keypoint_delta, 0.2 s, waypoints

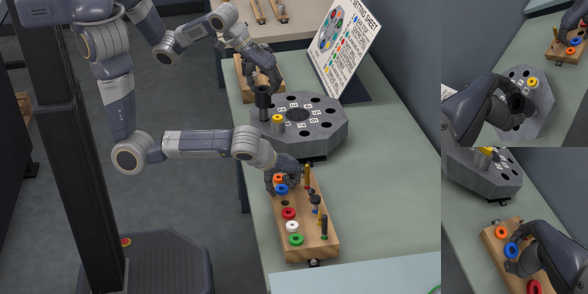R 75 981 1174, 0 100 0, 82 0 58, 41, tips 15 19 124, 24 75 126, 7 75 125, -10 40 66, -21 39 60. L 49 853 1478, 0 100 0, -91 0 42, 40, tips 15 -19 124, 24 -74 125, 5 -74 125, -10 -43 56, -22 -42 51. Base. Camera 1820, -5 58 81, 100 9 0

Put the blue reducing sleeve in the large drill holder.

R500499501496500498503500503t500500500i500500500m500500500r500500500l500500500 L500497502513500494486499506t503462487i497521494m501519494r500501500l500500500 B500500500
